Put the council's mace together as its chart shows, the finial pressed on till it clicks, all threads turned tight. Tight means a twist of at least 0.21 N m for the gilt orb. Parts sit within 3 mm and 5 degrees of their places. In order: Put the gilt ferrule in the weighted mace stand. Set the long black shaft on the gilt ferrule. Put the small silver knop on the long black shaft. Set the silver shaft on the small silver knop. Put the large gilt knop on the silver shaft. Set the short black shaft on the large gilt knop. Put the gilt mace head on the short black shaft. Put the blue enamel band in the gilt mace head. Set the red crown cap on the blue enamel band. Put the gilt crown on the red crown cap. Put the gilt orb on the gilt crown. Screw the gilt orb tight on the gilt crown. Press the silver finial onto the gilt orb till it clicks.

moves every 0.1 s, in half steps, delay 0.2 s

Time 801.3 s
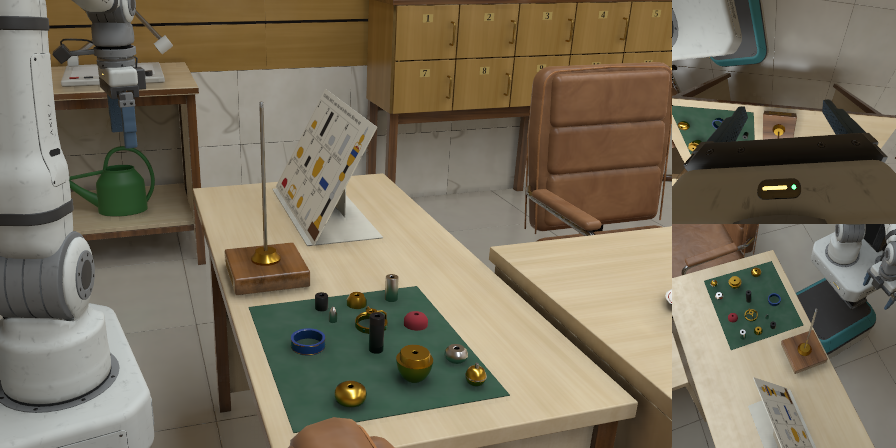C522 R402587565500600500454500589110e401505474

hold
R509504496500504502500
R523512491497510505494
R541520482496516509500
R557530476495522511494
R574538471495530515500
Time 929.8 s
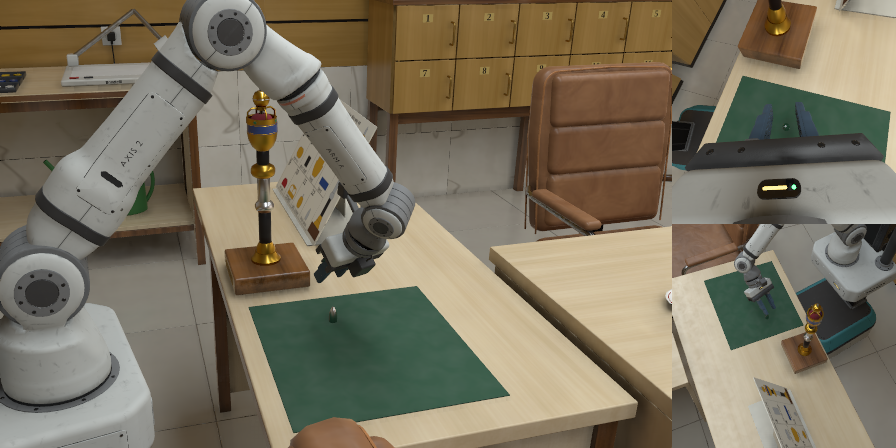C522 R496644540459573555580500560032e461528487

hold
R498500500
hold
hold
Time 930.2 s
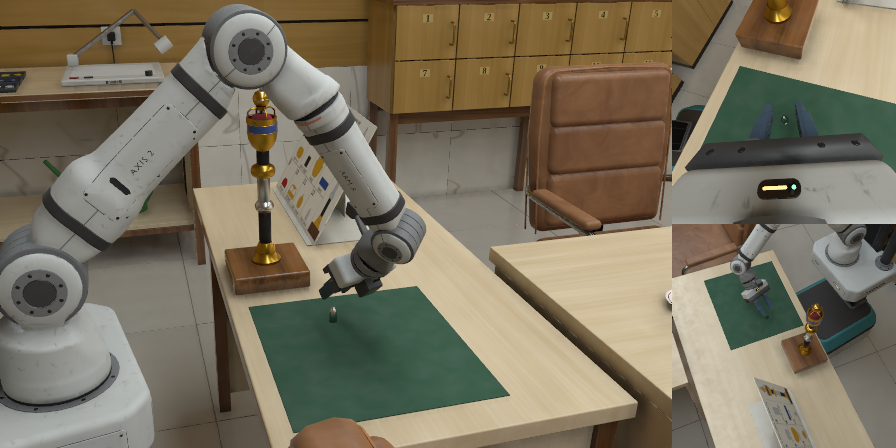C522 R497648538457571556580500561032e468533487

R498506500
R498518500
R498536500
R498546500
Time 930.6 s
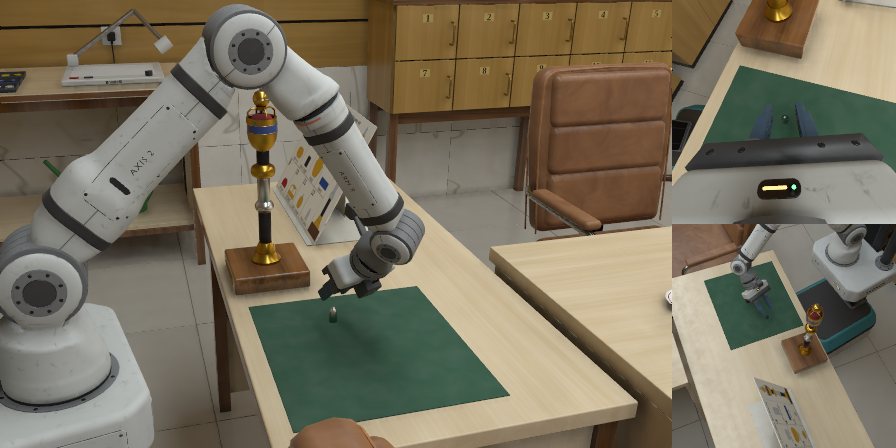C522 R497650538457571556580500561032e468534487

R498542500
R500530500500502500468
R500518500
R500508500
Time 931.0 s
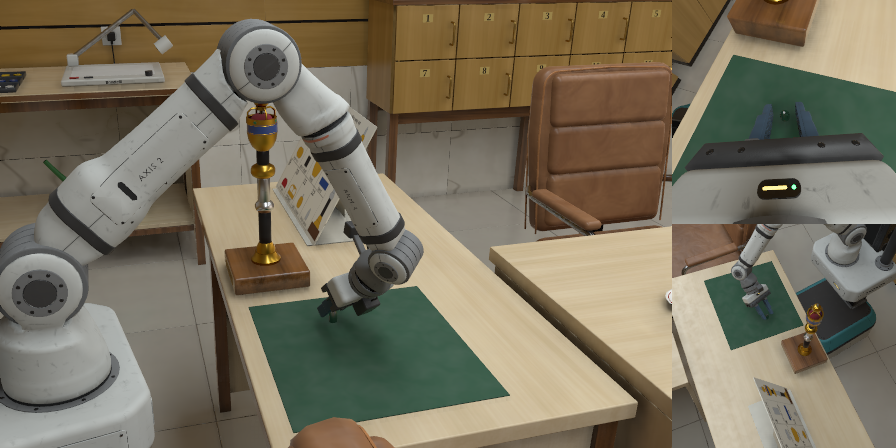C522 R496658538457571556580500561032e472538488

R500502500
hold
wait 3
R498486500
R497468503
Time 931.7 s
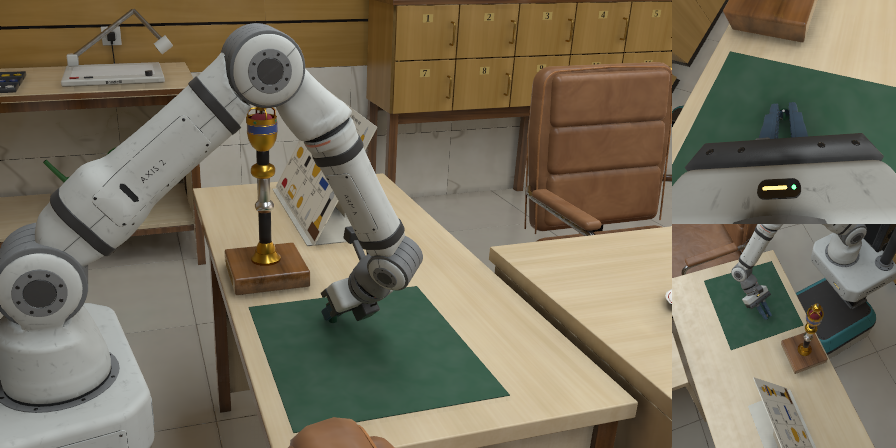C522 R496660538457571557580500560014e474540489

R492438510
R486416517
R480400524
R477398532
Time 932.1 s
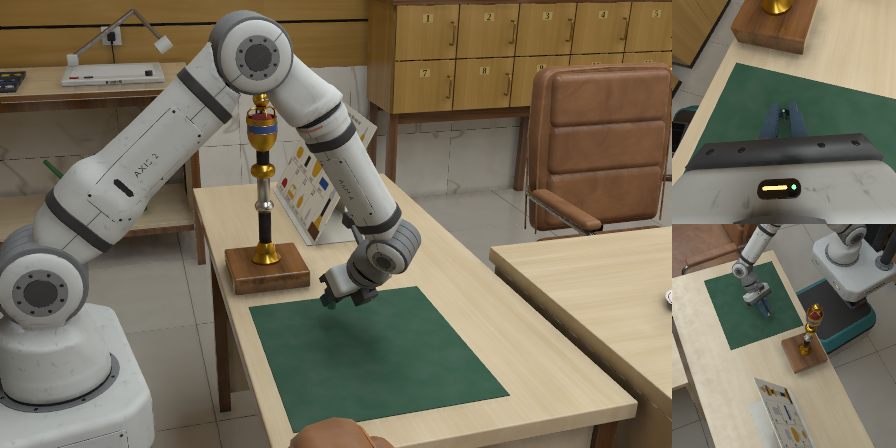C522 R495651539458571557580500560014e470535488

R473398537
R471398539
R469398538
R469400540
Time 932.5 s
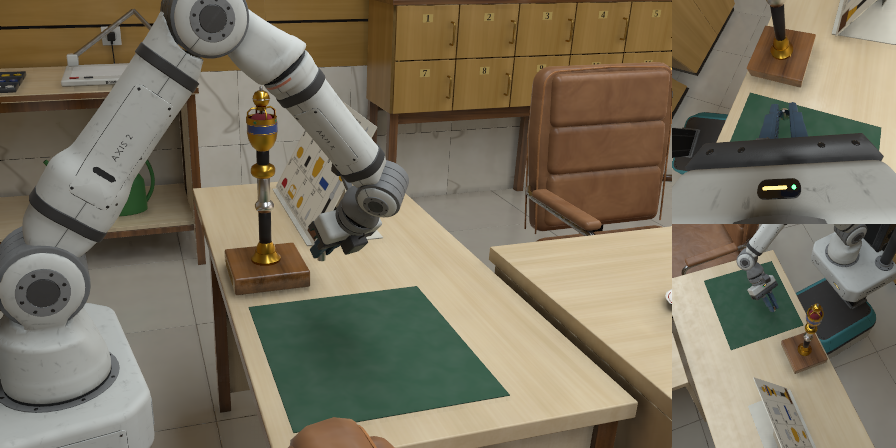C522 R490630546458571556580500560014e456524487

R470402543
R470402544
R468402542
R468402542
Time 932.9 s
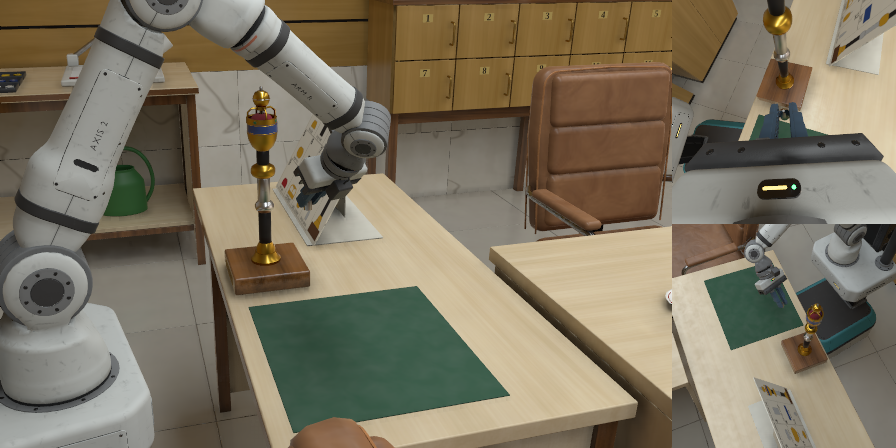C522 R484609555458571556580500560014e442516486

R468402542
R468402544
R467402546
R465404546
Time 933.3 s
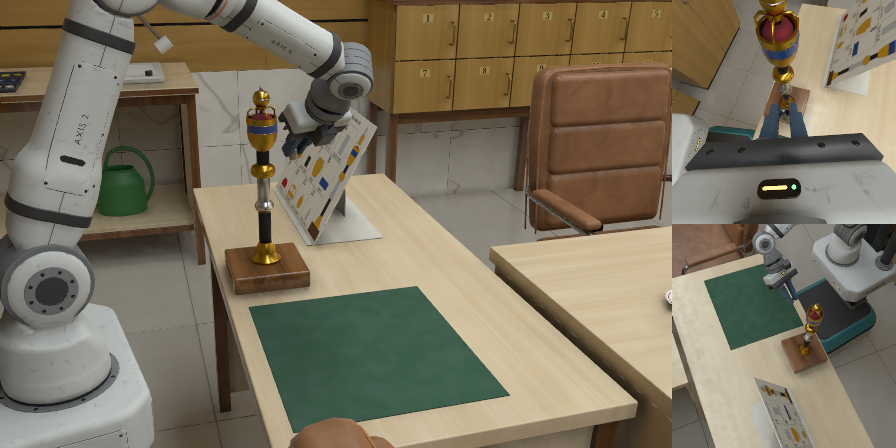C522 R477588564458571556580500560014e431511484

R465406548500500500500
R465408548
R462422553
R459440554
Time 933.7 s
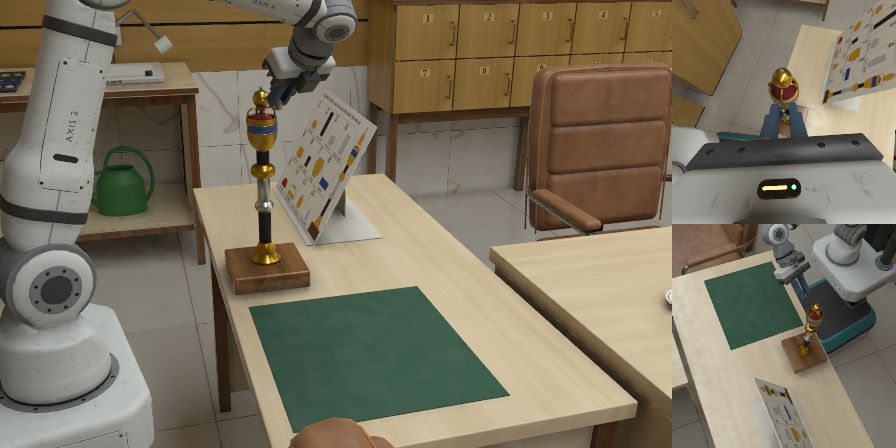C522 R470568574458571556580500560014e424509483

R468474544
R480504526
R493514511
hold
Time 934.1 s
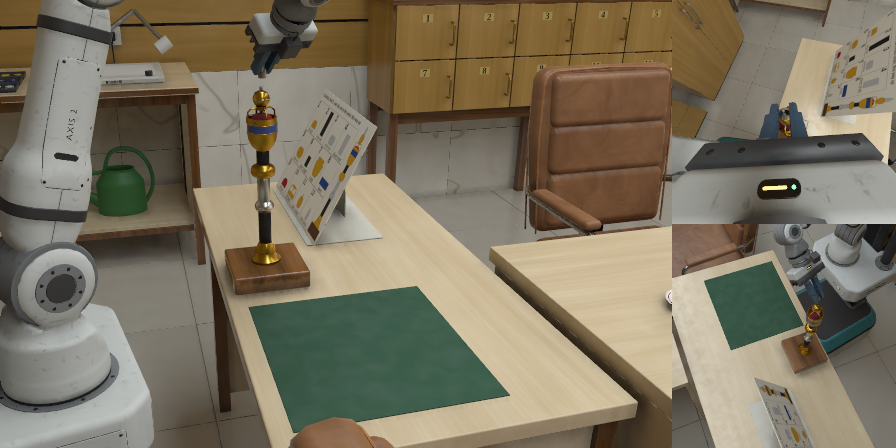C522 R463559583458571556580500560014e421509485

hold
R500500500
R500502500
R500508500
R500514500
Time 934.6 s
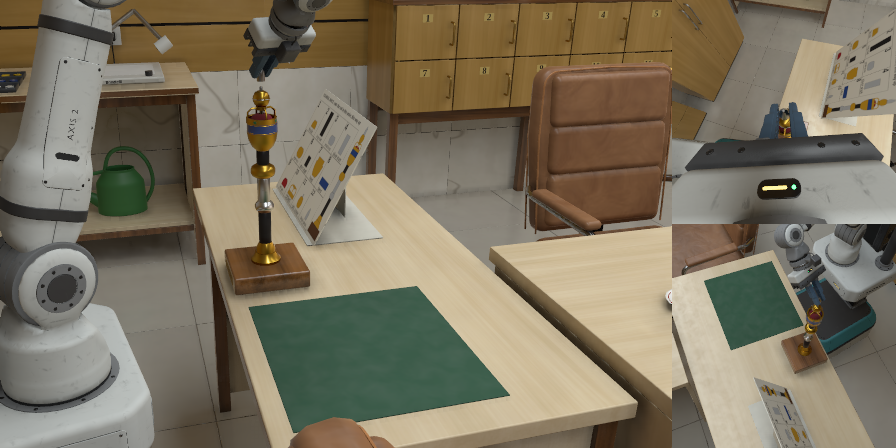C522 R462560584457571556580500560014e421509485

R500518500
R500518500
R500516500
R500516500
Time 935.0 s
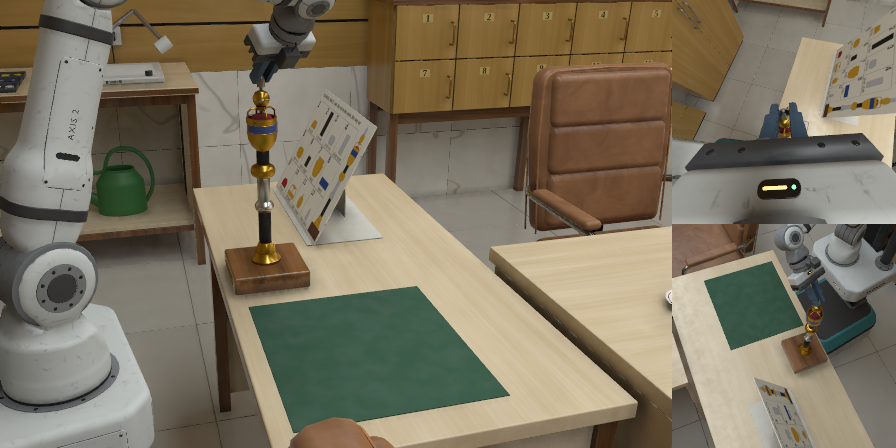C522 R462563584457571556580500560014e422509486

R500518500
R500524502
R500530502
R500530502
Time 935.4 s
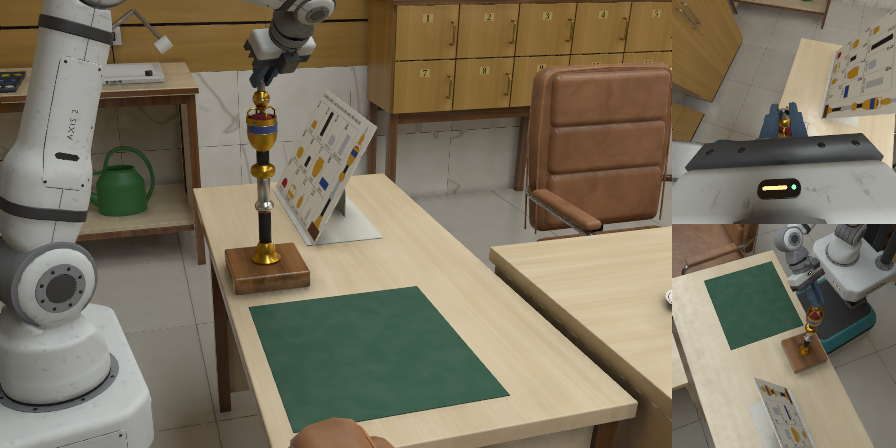C522 R462564584458570558580499560014e422509486

R500528502
hold
hold
hold
hold
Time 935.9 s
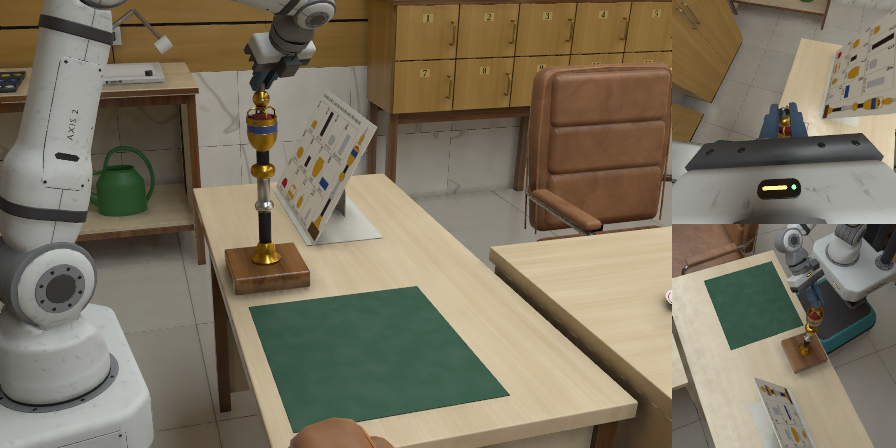C522 R462566584457569558580499560014e422509486

R500516502
R500510500
R500504500
R500498500
R500496500
hold
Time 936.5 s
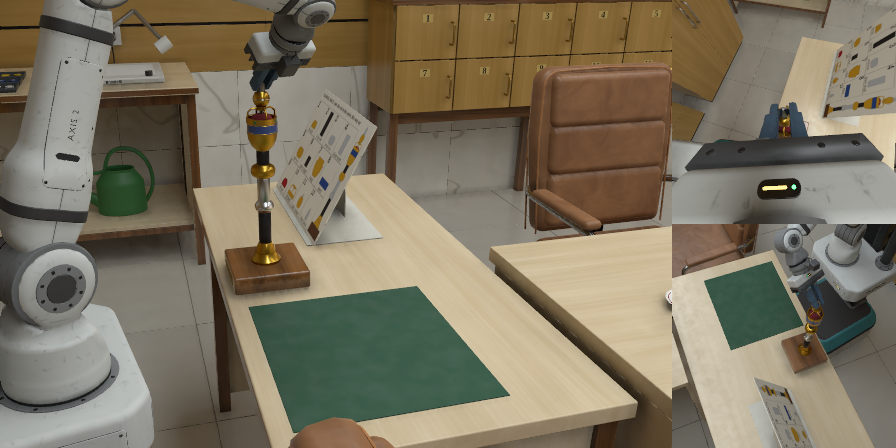C522 R462566584457570557580500560014e422509486

hold
R500500500
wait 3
R500500500500500500520
hold
hold
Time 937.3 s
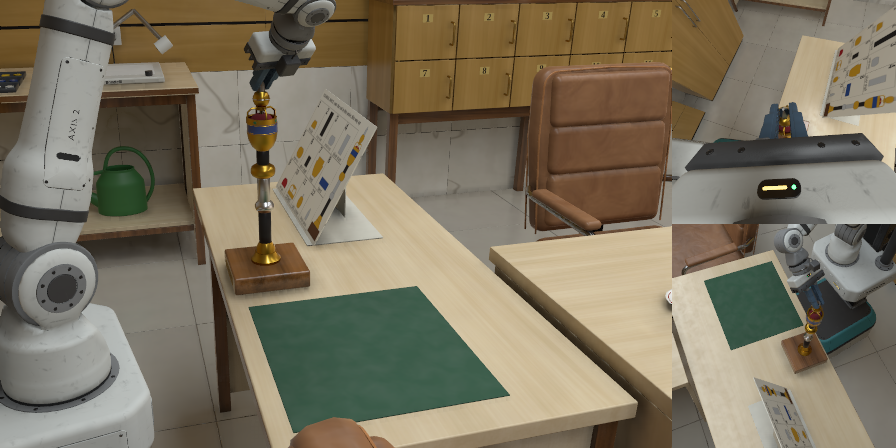C522 R462566584457571556580500560014e422509486

hold
hold
hold
R500496498
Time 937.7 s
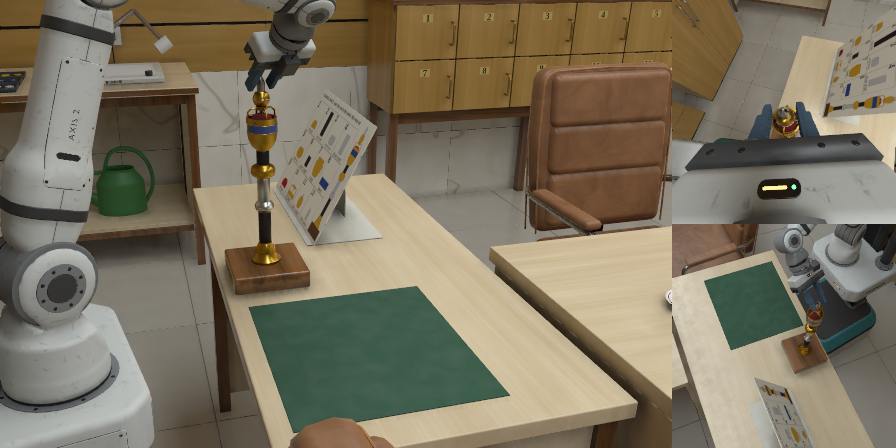C522 R462566584457571556580500560034e422509486

R503484495
R507468489500500500504
R513448480
R521434470500500500514
R532428458
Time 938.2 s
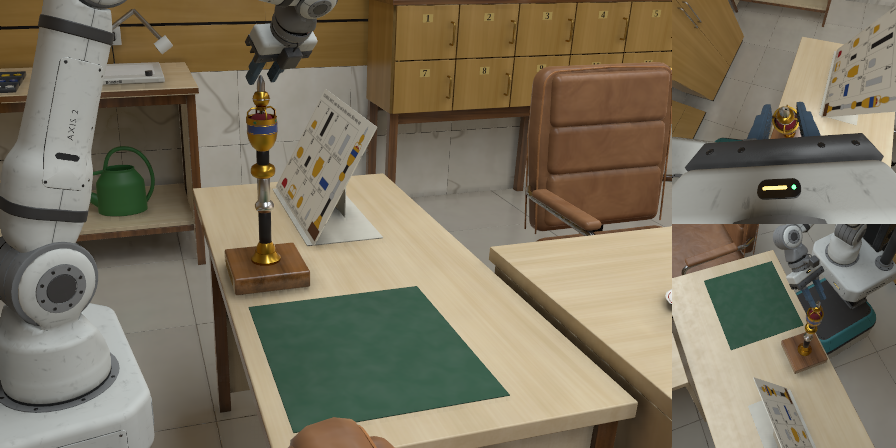C522 R463561583457571556580500560038e422509485

R536432451500500500514
R538440451
R532450456500500500506
R523466470
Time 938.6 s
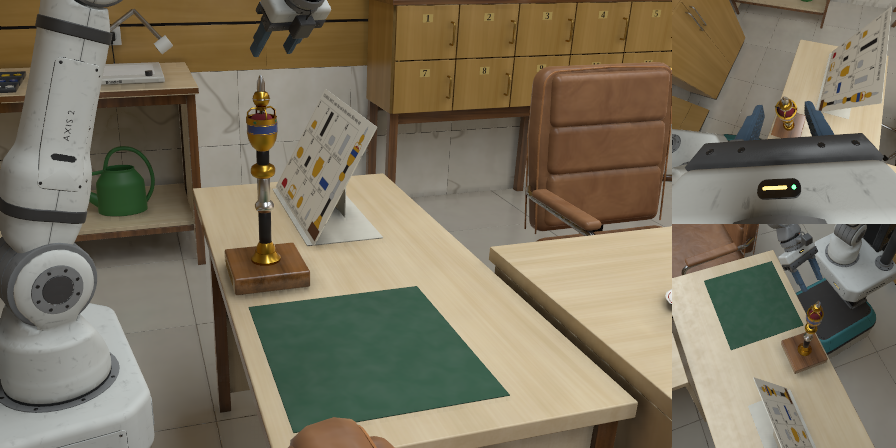C522 R470547574458571557580500560061e422508482

R512480482
hold
hold
hold
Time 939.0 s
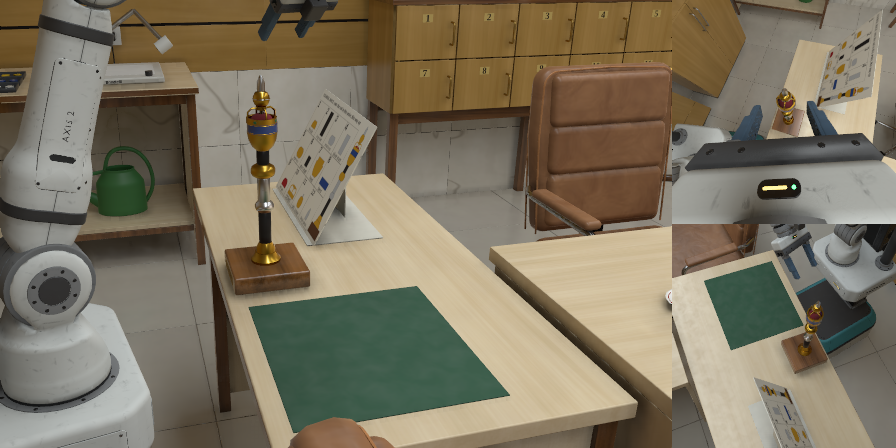C522 R474540568458571557580500560064e423509481

hold
hold
hold
hold
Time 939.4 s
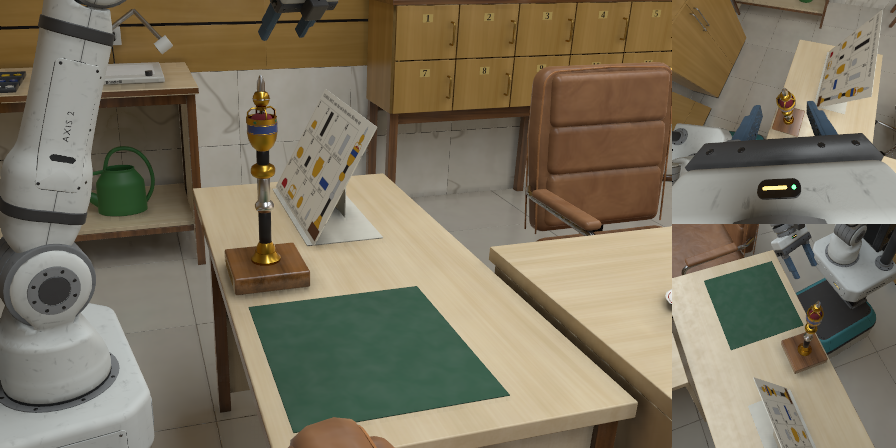C522 R474540568458571557580500560064e424509481

hold
hold
hold
hold
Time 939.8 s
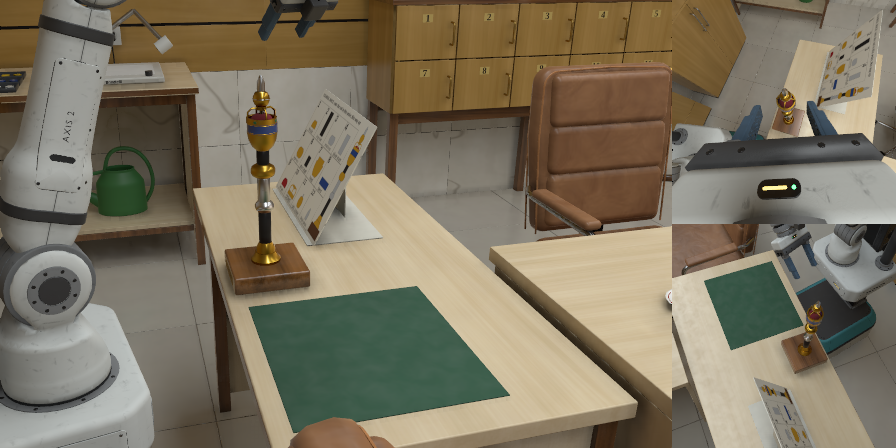C522 R474540568458571557580500560064e424509481

done
